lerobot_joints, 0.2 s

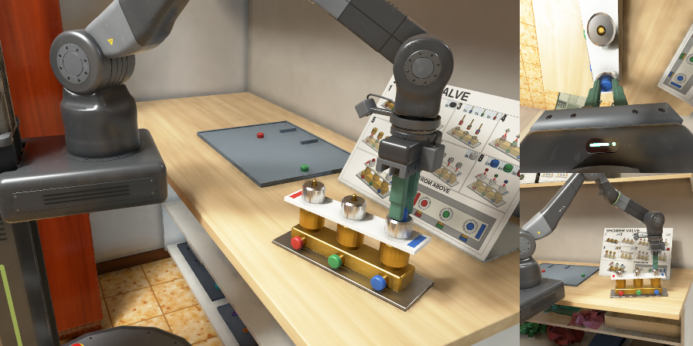R joints 40 56 67 0 57 24, 486 -436 940, 1 0 -100, 90 44 0, 21. Torso joints 539. Base. Camera 53 -951 1258, 33 86 -38, 94 -34 2
{"j1.pos": 39.5, "j2.pos": 55.7, "j3.pos": 67.3, "j4.pos": 0.1, "j5.pos": 56.6, "j6.pos": 24.5, "grip.pos": 19, "t1.pos": 539.3, "forward.pos": 0.0, "left.pos": 0.0, "turn_left.pos": 0.0}

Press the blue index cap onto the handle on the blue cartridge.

{"j1.pos": 39.5, "j2.pos": 55.8, "j3.pos": 67.2, "j4.pos": 0.0, "j5.pos": 56.8, "j6.pos": 24.6, "grip.pos": 32, "t1.pos": 539.3, "forward.pos": -0.1, "left.pos": 0.2, "turn_left.pos": 0.0}
